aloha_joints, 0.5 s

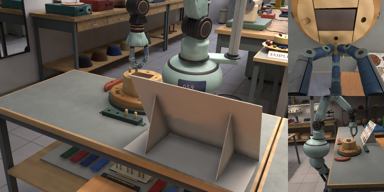R joints 39 12 118 7 45 -82, 310 -254 193, 1 0 -100, 79 62 1, 8, tips 0 -13 146, 10 6 146, -10 6 147. Torso joints 290. Base. Camera 1563 -50 591, -91 -12 -39, -14 99 2
[0.685, 0.206, 2.063, 0.115, 0.778, -1.429, 0.05, 0.000, -0.013, 0.146, 0.010, 0.006, 0.146, -0.010, 0.006, 0.147, 0.290, 0.000, 0.000, 0.000]

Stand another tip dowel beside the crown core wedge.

[0.687, 0.209, 2.093, 0.115, 0.753, -1.434, 0.00, 0.000, -0.007, 0.144, 0.003, 0.001, 0.143, -0.003, 0.002, 0.143, 0.290, 0.000, 0.000, 0.000]
